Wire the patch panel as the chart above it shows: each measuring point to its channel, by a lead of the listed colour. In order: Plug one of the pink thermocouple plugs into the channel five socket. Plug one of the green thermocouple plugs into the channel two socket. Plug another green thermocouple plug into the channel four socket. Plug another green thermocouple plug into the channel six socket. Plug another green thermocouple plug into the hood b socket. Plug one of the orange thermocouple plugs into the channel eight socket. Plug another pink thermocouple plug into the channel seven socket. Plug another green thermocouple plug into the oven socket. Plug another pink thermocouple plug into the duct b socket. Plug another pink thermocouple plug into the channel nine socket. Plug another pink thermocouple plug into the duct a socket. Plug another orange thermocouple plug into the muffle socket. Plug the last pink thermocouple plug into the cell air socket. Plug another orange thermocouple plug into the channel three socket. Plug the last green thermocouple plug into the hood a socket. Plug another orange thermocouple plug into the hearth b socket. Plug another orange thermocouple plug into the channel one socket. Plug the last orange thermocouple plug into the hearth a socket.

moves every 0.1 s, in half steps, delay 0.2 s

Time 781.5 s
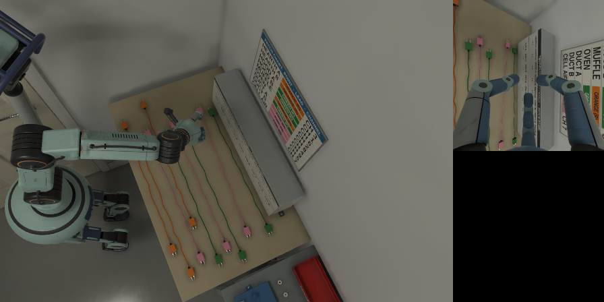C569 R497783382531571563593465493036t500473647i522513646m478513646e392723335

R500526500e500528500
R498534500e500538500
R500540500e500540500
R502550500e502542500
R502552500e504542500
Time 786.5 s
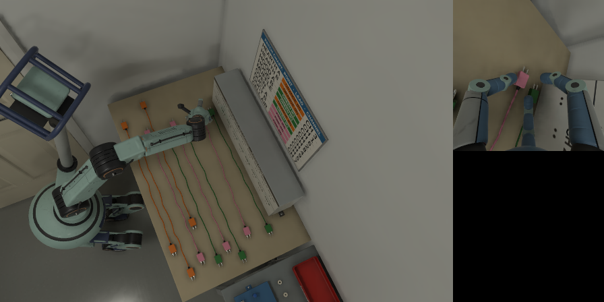C569 R500857436505571570589465529046t500469647i527516646m473515646e422792351

R498522508
R500518502
R500512500
hold
Rt500510500i490494500m509494500
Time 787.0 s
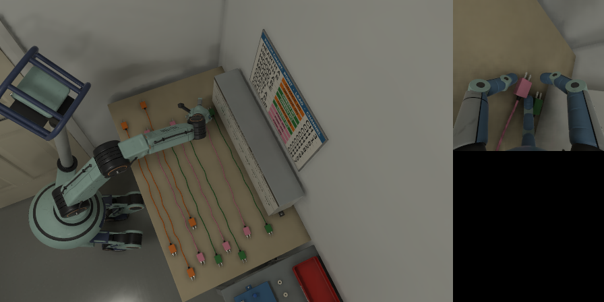C569 R499863439504571570589465530045t500471646i527516646m473516646e424794353

Rt500510501
R502504500t500510501i490494500m509493500
R500494500t500497500i490494500m498500500
R500486500t500504497i495497497m506494496
R498478498t500510494i491495493m513491492
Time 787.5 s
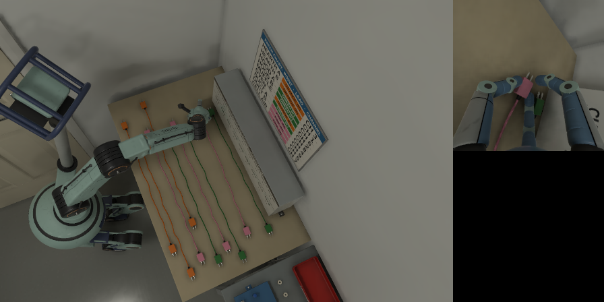C569 R499863439504571570589466530027t500480647i518510647m480514647e424794353

R496472496t500509496i496498495m510493495
R494470494t500507498i499500499m507494498
R492472492m505493498
R492476492i502501502m505492498
R492484494i501500501
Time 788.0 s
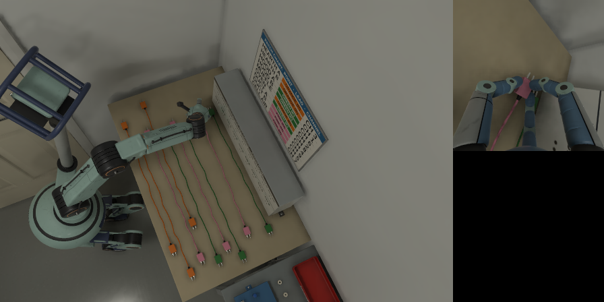C569 R498858438504571570589465530019t500480645i509505641m482514645e422793352

hold
hold
hold
R508480486500504500500
R513464470500512500500
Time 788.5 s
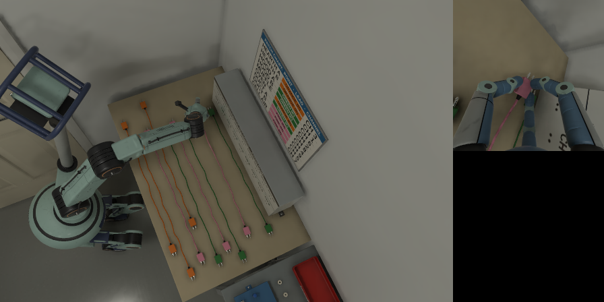C569 R497854437504571570589465530020t500481646i511506643m481513646e420791351

R519464455500522500500
R524476447500530500500
R526484445500534500500
R524488447500536500500i499500499m508491496
R522492449500538500500i500500499m507492497
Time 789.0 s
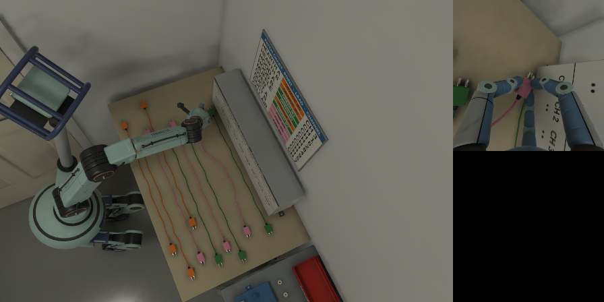C569 R502847426517571569593465514020t500481646i511506643m481513646e415787347

R522494451498538500500t500507497i498499499m508491496
R522496451498536500500t500506498i501500501m506492497
R522498453498536500500t500508497i499499500m508491496
R522498453498538500500t500506498i501501501m506492497
R523500455498538500500t500508496i499499499m508491495
